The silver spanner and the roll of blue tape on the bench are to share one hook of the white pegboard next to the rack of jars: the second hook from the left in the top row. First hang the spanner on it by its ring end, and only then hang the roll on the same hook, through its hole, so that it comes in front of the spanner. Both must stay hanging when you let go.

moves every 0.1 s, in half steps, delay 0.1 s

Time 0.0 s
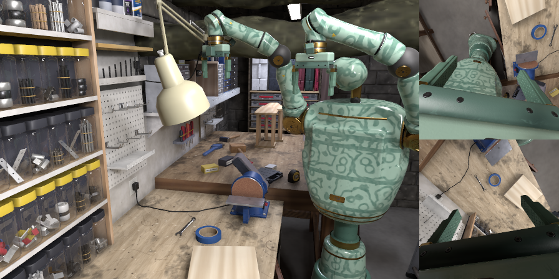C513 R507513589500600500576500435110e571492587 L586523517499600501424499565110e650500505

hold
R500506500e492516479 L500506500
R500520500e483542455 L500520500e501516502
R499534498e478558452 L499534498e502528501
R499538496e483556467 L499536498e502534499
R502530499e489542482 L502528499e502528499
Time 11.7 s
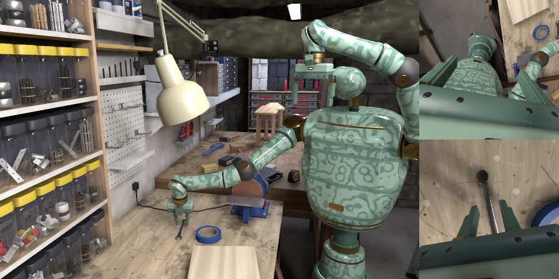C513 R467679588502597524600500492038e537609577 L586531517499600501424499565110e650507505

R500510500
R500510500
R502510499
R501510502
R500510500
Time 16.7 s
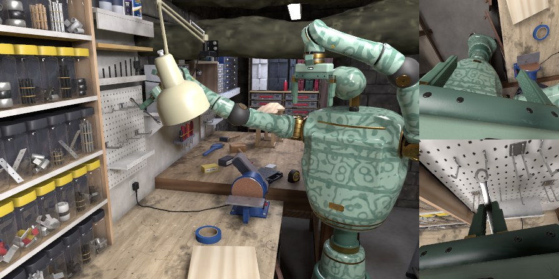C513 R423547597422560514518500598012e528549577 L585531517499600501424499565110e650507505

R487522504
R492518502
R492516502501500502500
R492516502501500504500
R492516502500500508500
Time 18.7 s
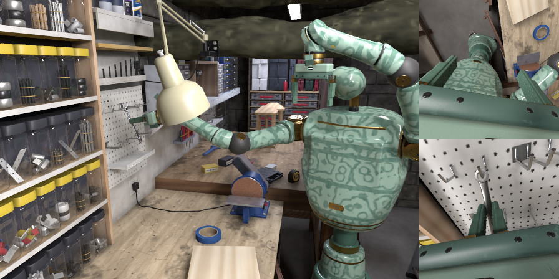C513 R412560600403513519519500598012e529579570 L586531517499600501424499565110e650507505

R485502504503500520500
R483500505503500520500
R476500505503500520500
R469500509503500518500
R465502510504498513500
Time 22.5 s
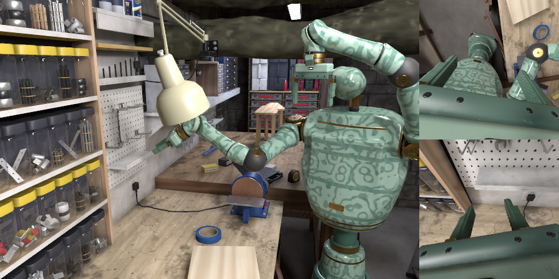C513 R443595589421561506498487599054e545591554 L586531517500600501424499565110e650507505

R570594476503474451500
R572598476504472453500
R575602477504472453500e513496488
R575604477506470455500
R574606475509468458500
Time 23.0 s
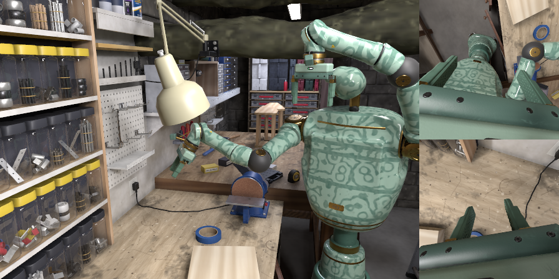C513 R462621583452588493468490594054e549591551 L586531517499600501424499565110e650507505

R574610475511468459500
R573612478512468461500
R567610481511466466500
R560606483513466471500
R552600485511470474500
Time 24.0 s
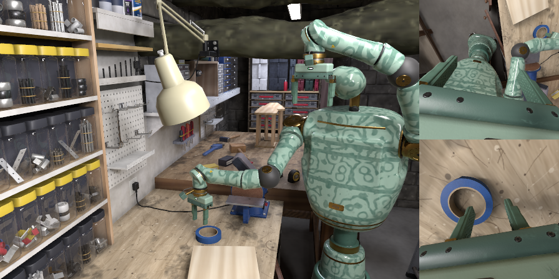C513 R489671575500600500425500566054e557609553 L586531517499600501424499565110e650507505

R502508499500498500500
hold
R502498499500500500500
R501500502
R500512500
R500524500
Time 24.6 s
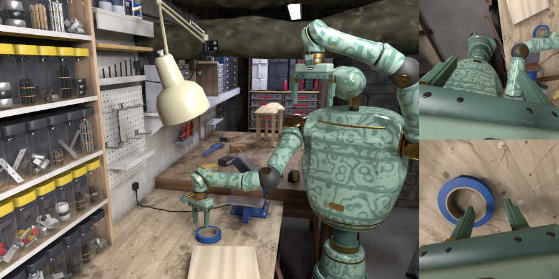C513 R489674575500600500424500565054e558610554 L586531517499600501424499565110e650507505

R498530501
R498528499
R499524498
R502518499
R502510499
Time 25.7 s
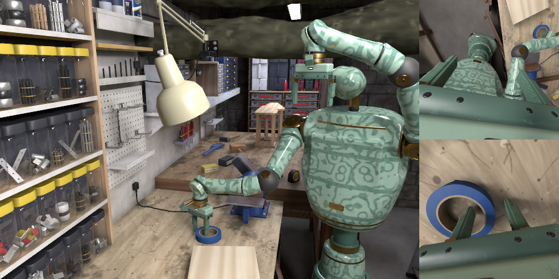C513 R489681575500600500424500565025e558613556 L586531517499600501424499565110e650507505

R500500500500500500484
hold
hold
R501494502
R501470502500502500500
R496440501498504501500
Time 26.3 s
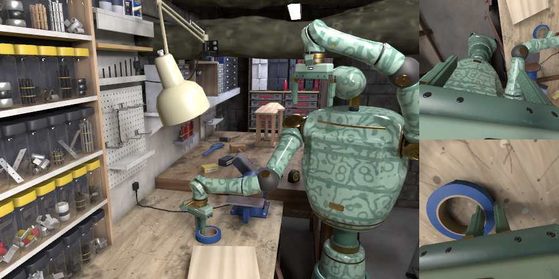C513 R488680575500600500424500565018e558612556 L585531517500600501424499565110e650507505

R485416504491514505500
R473406508484526511500
R466402512482534516500
R462402513481538520500
R461402515480540524500e484456488
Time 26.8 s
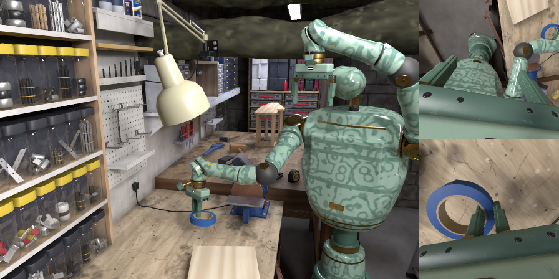C513 R482656577489599489440502580018e553601551 L585531517500600501424499565110e650507505

R459404518480538526500e487458489
R458404520481536528500
R456402521481536530500
R456404521482534532500
R456404523482534532500
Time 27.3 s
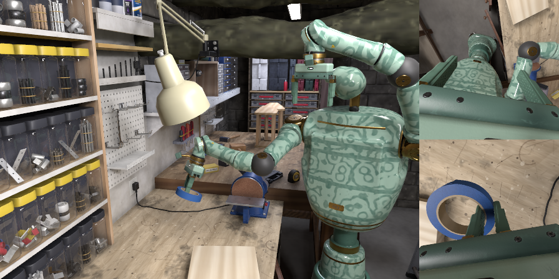C513 R469627582455587481473507596018e550592550 L586531517500600501424499565110e650507505

R455404525484532533500
R453404526483532536500
R453406526483532536500e494484500
R452406528483532536500e494482500
R452406528486532537500e494488502
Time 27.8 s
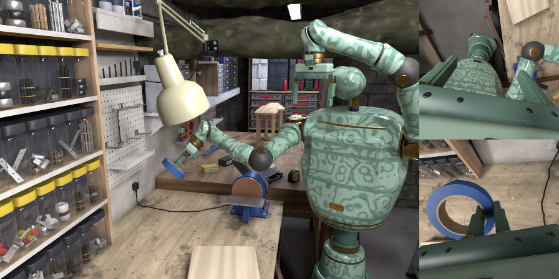C513 R457604588428568486497517598018e548587550 L586531517499600501424499565110e650507505

R452408528486530537500e494492502
R450410529484530540500e493492504
R450412531484530540500e493492504
R448412531486530539500e486490510
R447414532486528537500e483490513
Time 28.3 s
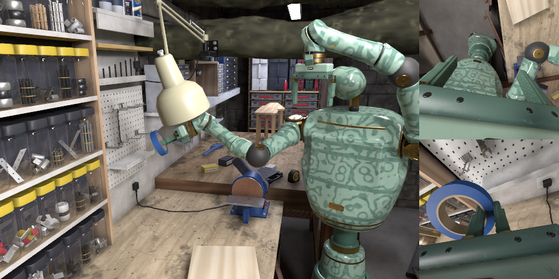C513 R443580596407537502516534593018e545584551 L586531517499600501424499565110e650507505

R448420531486526537500e482488516
R450428531486524537500e480486516
R451438526486520533500
R451452524489516526500
R452464522493512521500
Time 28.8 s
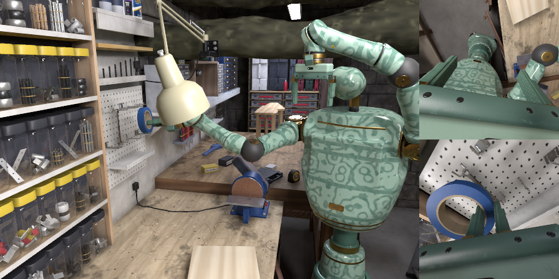C513 R427559604403507521521554581018e539579557 L586531517499600501424499565110e650507505

R459476518496510516500
R476490509498506509500
hold
hold
R502498499
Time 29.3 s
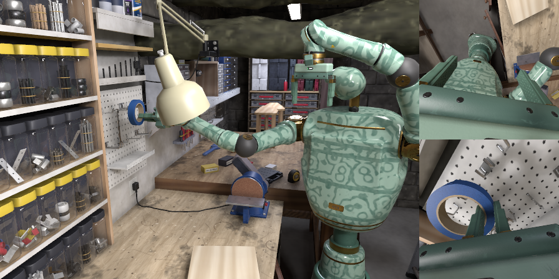C513 R422556607403500526521558579018e536578560 L585531517499600501424499565110e650507505

R498498501
R481498507
R464496512
R456496514
R456498512
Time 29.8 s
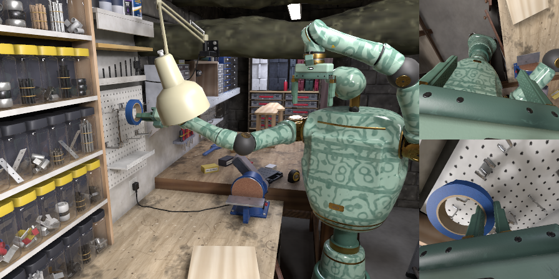C513 R416556608403500526521557579018e532574566 L586531517499600501424499565110e650507505

R461498511e479474535
R467498509e482474532
R473504508e483482530
R477510506e487492527
R485516504e489506520
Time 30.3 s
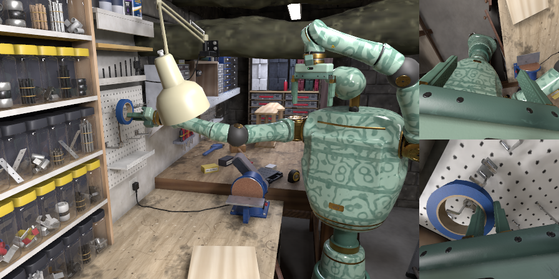C513 R406556611403500526521557579018e527569574 L586531517499600501424499565110e650507505

R490520503e495512512
R496518501e499512504
R500514500e501516502
R502512499e500514500
R502510501e502510499
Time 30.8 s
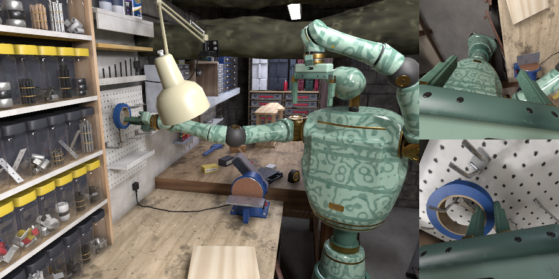C513 R404561612403500526521557579018e526572576 L585531517499600501424499565110e650507505

Re502506499
R502500499
hold
hold
R500498500500498500522
hold
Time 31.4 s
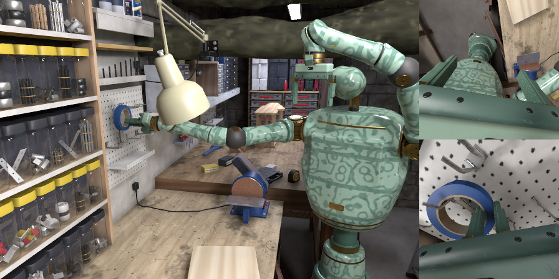C513 R405563612403500526521557579018e526573576 L586531517499600501424499565110e650507505

hold
hold
R512500499
R528500494
R539500489e522524461
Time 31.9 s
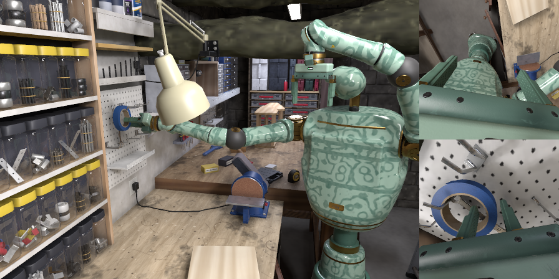C513 R406563611403500525521557579040e527576573 L585531517499600501424499565110e650507505

R546500487
R554502487500502500500
R560506485
R562508485500500500520
R560506485500500500500
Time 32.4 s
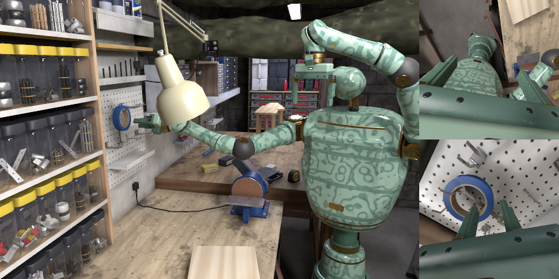C513 R420564607403500525521557579042e536585561 L586531517500600501424499565110e650507505

R551506490
R543504492e529512471
R529502494
R513500496
hold
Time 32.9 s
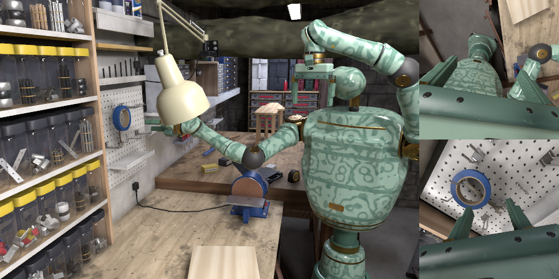C513 R431565605403500525521557579060e543589555 L586531517499600501424499565110e650507505

hold
hold
hold
hold
hold
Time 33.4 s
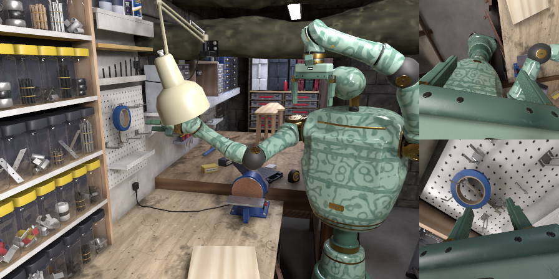C513 R431565605403500525521557579060e543589555 L586531517499600501424499565110e650507505

hold
hold
hold
hold
hold
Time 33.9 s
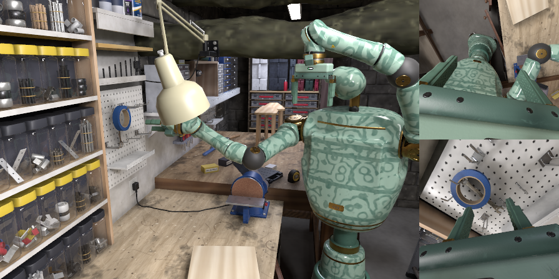C513 R431565605403500525521557579060e543589555 L586531517499600501424499565110e650507505

done
